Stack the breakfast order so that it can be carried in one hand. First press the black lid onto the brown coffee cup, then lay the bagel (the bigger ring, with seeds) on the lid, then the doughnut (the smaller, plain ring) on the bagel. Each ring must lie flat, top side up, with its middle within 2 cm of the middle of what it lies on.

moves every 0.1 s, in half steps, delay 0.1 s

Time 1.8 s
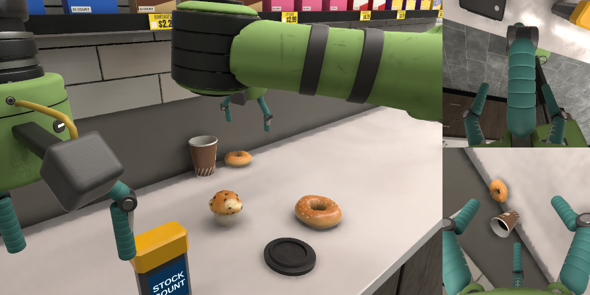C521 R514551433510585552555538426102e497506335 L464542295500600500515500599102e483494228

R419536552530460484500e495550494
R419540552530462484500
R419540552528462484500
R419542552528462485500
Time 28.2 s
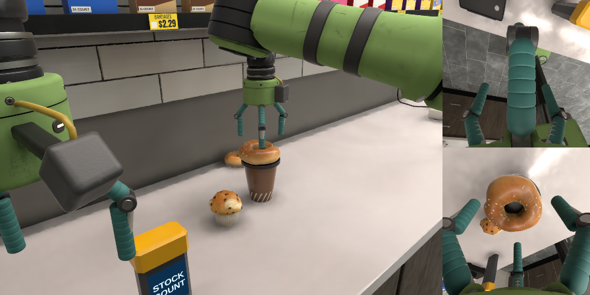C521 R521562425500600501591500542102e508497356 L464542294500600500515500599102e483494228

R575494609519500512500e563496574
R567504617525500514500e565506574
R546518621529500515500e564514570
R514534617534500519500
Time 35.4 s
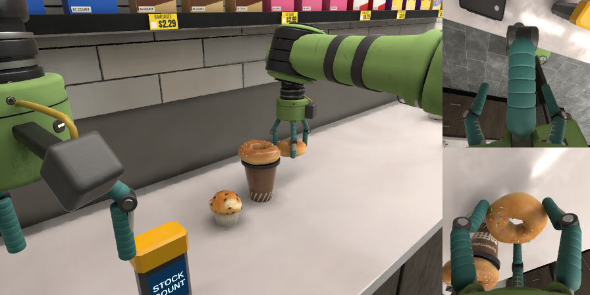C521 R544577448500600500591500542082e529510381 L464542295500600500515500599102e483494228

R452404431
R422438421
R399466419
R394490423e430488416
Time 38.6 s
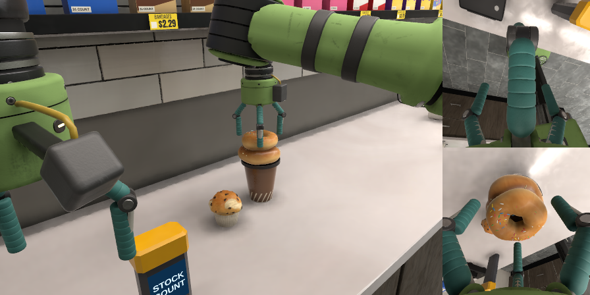C521 R519562425500600500591500542102e507500356 L464542295500600500515500599102e483494228

R518446462498500499500
R530450436
R541454414
R547456401
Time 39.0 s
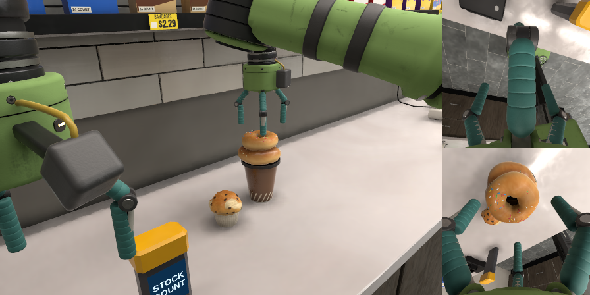C521 R521553420500600500591500542102e506494352 L464542295500600500515500599102e483494228

R548458400
R546462405e489464428
R536470423
R528478444
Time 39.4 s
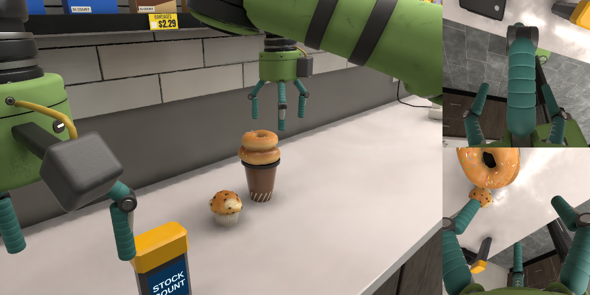C521 R528547405500600500591500542102e503489340 L464542294500600500515500599102e483494228

R517488465498500499500
hold
hold
hold
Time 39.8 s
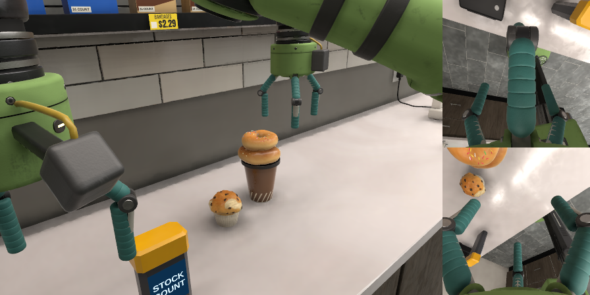C521 R532544397500600500591500542102e502486334 L464542294500600500515500599102e483494228

hold
hold
hold
hold
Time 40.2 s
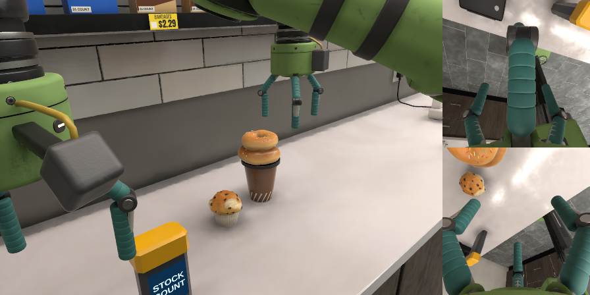C521 R532544397500600500591500542102e502486334 L464542295500600500515500599102e483494228

hold
hold
hold
hold
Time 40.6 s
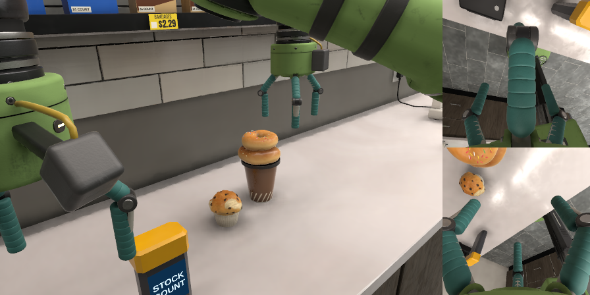C521 R532544397500600500591500542102e502486334 L464542295500600500515500599102e483494228

hold
hold
hold
hold
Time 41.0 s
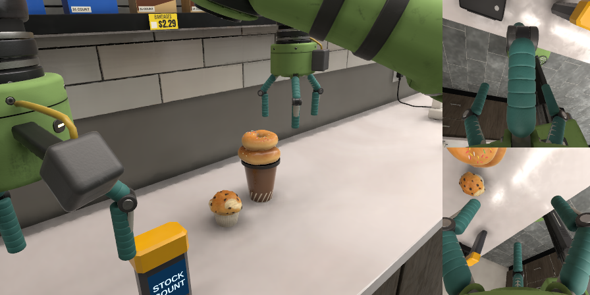C521 R532544397500600500591500542102e502486334 L464542295500600500515500599102e483494228

hold
hold
hold
hold
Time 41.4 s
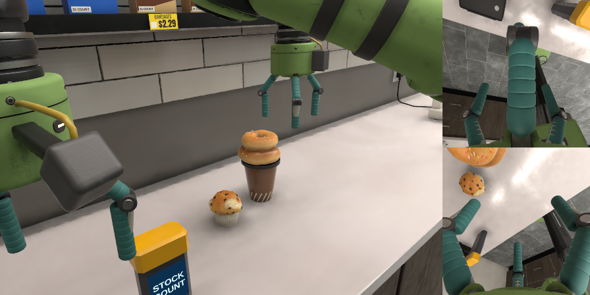C521 R532544397500600500591500542102e502486334 L464542295500600500515500599102e483494228

done
